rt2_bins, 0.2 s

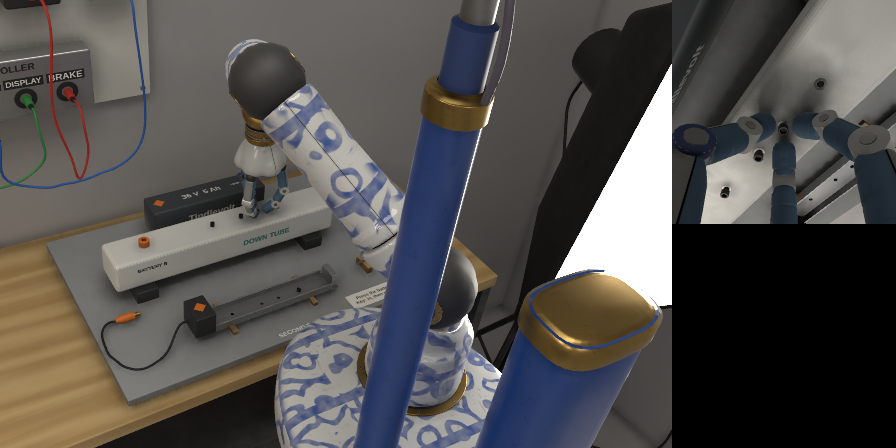R 538 15 941, 0 0 -100, -98 -17 0, 15, tips 0 -16 146, 13 8 146, -13 8 147. Base. Camera -475 548 1797, 65 -46 -61, -50 -86 11

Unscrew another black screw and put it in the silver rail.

0 128 128 125 128 128 128 228 128 128 128 128 128 128 128 128 128 128 128 128
